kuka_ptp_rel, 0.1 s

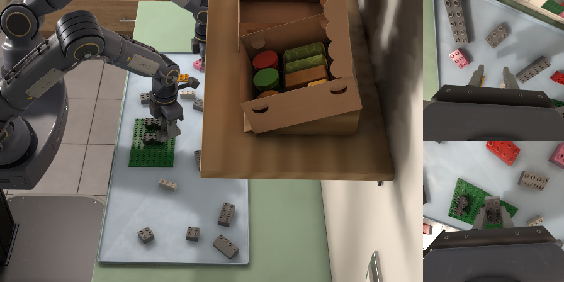R joints -24 56 -2 91 -25 44 9, 481 -13 75, 1 0 -100, 55 -84 1, 30. L joints 3 54 -7 73 -18 52 17, 582 264 71, 0 0 -100, 23 -97 0, 43. Torso joints 531. Base. Camera 646 -1363 1449, -2 69 -72, 100 2 -1

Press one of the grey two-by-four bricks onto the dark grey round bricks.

R: PTP_REL {A1 -3.04, A2 0.80, A3 -1.32, A4 -0.03, A5 1.92, A6 -0.26, A7 6.65}
R: GRIP(0.0)
L: PTP_REL {A1 1.94, A2 1.96, A3 0.02, A4 -5.13, A5 0.61, A6 2.17, A7 -1.39}
